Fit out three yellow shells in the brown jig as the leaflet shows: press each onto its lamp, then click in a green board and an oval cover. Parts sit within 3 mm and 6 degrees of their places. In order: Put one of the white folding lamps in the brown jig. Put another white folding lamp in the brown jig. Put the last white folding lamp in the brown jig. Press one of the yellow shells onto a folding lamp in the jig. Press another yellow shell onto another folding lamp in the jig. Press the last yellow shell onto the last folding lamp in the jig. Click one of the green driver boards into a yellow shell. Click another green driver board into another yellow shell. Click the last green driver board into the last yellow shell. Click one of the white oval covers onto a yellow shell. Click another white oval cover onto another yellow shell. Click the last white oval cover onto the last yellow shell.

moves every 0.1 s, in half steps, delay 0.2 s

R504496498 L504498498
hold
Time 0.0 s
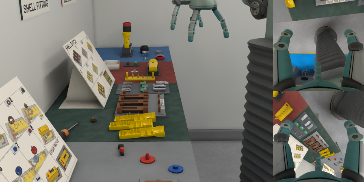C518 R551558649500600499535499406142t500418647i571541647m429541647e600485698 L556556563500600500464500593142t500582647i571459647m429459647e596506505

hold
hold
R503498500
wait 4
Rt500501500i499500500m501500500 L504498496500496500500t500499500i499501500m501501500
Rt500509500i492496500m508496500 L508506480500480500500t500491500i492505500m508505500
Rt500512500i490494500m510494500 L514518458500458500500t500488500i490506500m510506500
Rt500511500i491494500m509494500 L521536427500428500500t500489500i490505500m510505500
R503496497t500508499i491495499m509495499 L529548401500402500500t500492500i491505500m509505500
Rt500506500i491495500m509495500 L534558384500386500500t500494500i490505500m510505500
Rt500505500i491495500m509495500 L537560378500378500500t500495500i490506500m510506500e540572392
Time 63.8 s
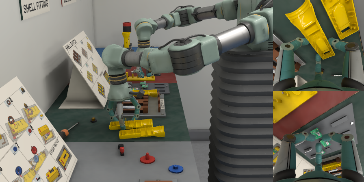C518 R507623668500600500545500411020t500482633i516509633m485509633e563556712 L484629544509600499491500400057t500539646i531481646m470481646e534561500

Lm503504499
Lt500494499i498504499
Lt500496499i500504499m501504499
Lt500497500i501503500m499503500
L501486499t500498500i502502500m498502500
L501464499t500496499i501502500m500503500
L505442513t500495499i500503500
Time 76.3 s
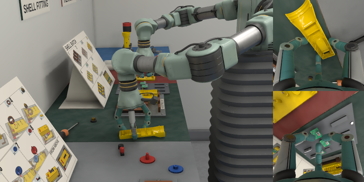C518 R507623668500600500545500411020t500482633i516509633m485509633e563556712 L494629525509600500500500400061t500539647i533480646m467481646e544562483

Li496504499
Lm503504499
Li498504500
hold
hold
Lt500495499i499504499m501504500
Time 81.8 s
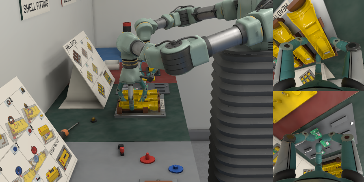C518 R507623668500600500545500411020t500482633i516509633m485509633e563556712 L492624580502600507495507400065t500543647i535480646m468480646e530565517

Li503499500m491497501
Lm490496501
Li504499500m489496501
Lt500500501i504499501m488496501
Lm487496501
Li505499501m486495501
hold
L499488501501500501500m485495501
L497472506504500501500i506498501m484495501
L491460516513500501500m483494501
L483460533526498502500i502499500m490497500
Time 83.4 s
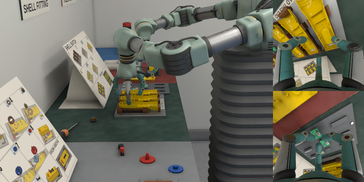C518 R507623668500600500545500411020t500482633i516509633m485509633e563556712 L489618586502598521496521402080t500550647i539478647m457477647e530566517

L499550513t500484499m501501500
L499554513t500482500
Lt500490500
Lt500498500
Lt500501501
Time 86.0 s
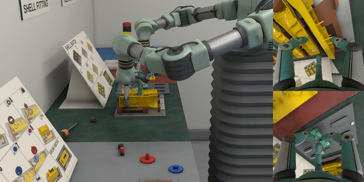C518 R507623668500600500545500411020t500482633i516509633m485509633e563556712 L487623589501597525495525403076t500549648i538478647m460479648e531570518

Lt500491499i499500500
hold
hold
hold
Lt500499500
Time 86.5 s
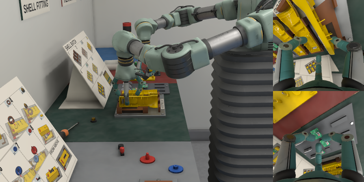C518 R507623668500600500545500411020t500482633i516509633m485509633e563556712 L487619588501597525495526403071t500545647i537478647m462479647e530568518

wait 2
L503494503
L503490506
L503488511
L503488511
L503488514
L503488514
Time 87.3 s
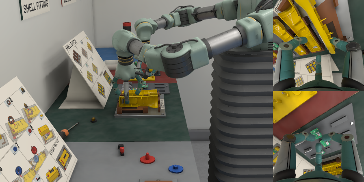C518 R507623668500600500545500411020t500482633i516509633m485509633e563556712 L487619589501597525495525403070t500543647i537478647m462479647e530568519

L502488515
L503490514
L503492514
L505494515
L503494514
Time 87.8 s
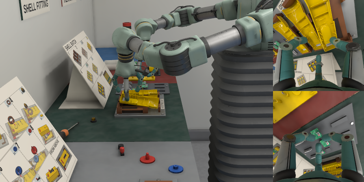C518 R507623668500600500545500411020t500482633i516509633m485509633e563556712 L487617593501597525495525403070t500543647i537478647m462479647e529566521

L503494514
hold
L503494503
L501484499
L504472496
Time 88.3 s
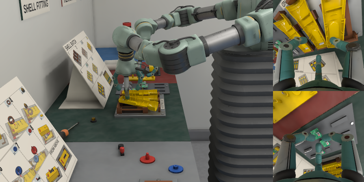C518 R507623668500600500545500411020t500482633i516509633m485509633e563556712 L488616596501597525495525403070t500543647i537478647m462479647e529566524

L508470488493500499500
L512474481486500501500
L516484474479500502500
L517490470476500502500
L519494468475500501500
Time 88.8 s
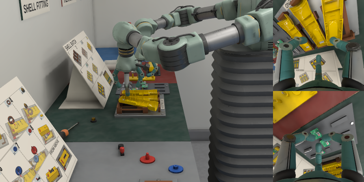C518 R507623668500600500545500411020t500482633i516509633m485509633e563556712 L488612595501597523495523403070t500543647i537478647m462479647e528563523

L517496470475500501500
L516496471476500502500
L515496475480500501500
L511496483486500501500
hold
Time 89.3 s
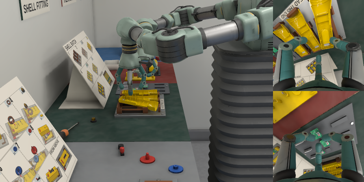C518 R507623668500600500545500411020t500482633i516509633m485509633e563556712 L491612589500600506495506400070t500543647i537478647m462479647e526557524

hold
L503498497
L503498497
hold
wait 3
L504500496504506501500
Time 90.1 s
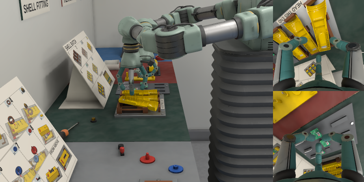C518 R507623668500600500545500411020t500482633i516509633m485509633e563556712 L493611586500600500495500400070t500543647i537478647m462479647e526555524

L504504493507512504500
L504508490510518504500
L505510488512520505500
L505510488513522507500
L505510488513524507500
L505510488513524507500
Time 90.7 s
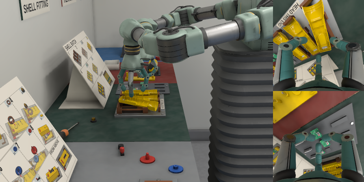C518 R507623668500600500545500411020t500482633i516509633m485509633e563556712 L493613585498600505486505401070t500543647i537478647m462479647e527557521

L505510488513524507500
L505516491512520505500
L504522493510518504500
L503530497
L501534501
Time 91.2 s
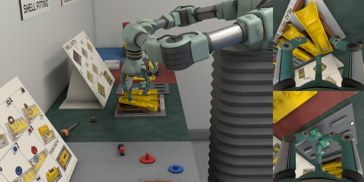C518 R507623668500600500545500411020t500482633i516509633m485509633e563556712 L493616584495599514470512405070t500543647i537478647m462479647e529561514

L500526503501502501500
L501514501e503518508
hold
Lt500496500i496503500m504502500
Lt500495500i495503500m505502500
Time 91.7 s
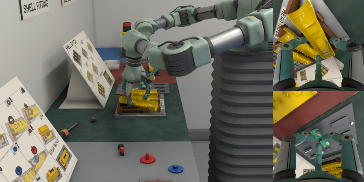C518 R507623668500600500545500411020t500482633i516509633m485509633e563556712 L493621584495599516466513407070t500543647i537478647m462479647e531565513

Lt500495500
Lt500497499i497502499m504502499
Lt500494499i493504498m507504498
hold
Lt500493499i493505498m507505498
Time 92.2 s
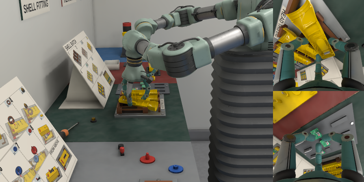C518 R507623668500600500545500411020t500482633i516509633m485509633e563556712 L493621584495599516466513407061t500539647i533481647m467480647e531566513

Li494505499
Lt500493499m505504499
Li496504499
Lt500495499i498503500m502503500
Lt500496499i500502500m500502500
Lt500497499m499502500
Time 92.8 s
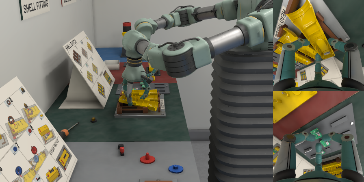C518 R507623668500600500545500411020t500482633i516509633m485509633e563556712 L493621584495599516466513407054t500538647i528482646m472482646e531566513

Li501501500m499501500
Lt500497500m499501500
L501496499499500499500t500498500i501501500m499501500
L501494499497498497500i501501500
L501490499494496495500m499501500
L500490497493496493500
